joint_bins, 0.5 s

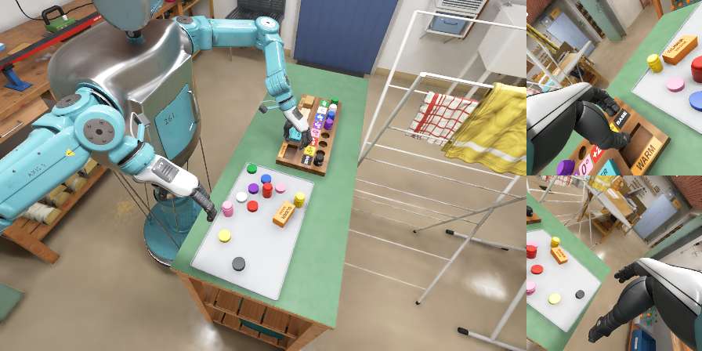R joints 111 89 -71 140 86 -87 51, 369 -330 308, 0 0 -100, 100 0 0, 96, tips 15 -12 123, 21 106 124, 4 106 125. L joints 89 47 -95 114 47 -62 63, 515 153 107, 0 0 -100, -96 27 0, 45, tips 15 -17 124, 24 -77 125, 6 -77 125. Torso joints 301. Base. Camera 602 -576 797, -17 60 -78, 95 32 4

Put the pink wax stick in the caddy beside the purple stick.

128 128 128 128 128 128 128 255 128 128 128 128 128 128 128 128 128 122 68 129 138 111 82 176 120 128 128 128 128 128 128 128 128 128 128 128 128 128
